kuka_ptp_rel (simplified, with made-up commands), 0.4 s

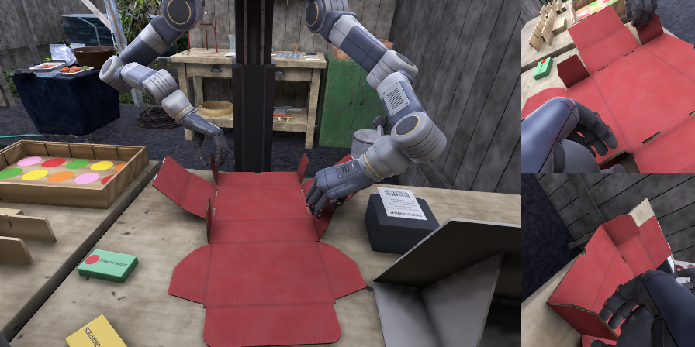R joints 94 49 -118 120 68 -53 -68, 340 -129 64, 34 5 -94, 0 100 6, 21, tips 15 29 124, 21 65 125, 4 64 125, -12 65 122, -28 68 109. L joints 22 66 -73 33 104 -89 -84, 542 142 61, -24 -3 -97, 8 100 -5, 18, tips 15 -31 124, 21 -64 125, 4 -64 126, -13 -65 122, -28 -67 109. Torso joints 587. Base. Camera 1078 -40 445, -87 6 -49, 5 100 2

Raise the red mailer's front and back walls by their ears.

R: GRIP(15.0)
R: SET_thumb({thumb_x 0.0, thumb_y 6.2, thumb_z 0.0})
R: SET_index({index_x 0.0, index_y -4.1, index_z 0.0})
R: SET_middle({middle_x 0.0, middle_y -4.5, middle_z -0.2})
R: SET_ring({ring_x 0.0, ring_y -5.9, ring_z 0.0})
R: SET_little({little_x -0.2, little_y -5.3, little_z -0.1})
L: PTP_REL {A1 -0.12, A2 0.09, A3 0.04, A4 -0.32, A5 0.04, A6 -0.09, A7 -0.18}
L: GRIP(13.6)
L: SET_thumb({thumb_x -0.1, thumb_y -6.3, thumb_z -0.1})
L: SET_index({index_x 0.0, index_y 5.1, index_z 0.0})
L: SET_middle({middle_x 0.0, middle_y 5.9, middle_z 0.0})
L: SET_ring({ring_x 0.0, ring_y 5.9, ring_z 0.0})
L: SET_little({little_x -0.1, little_y 5.8, little_z 0.0})
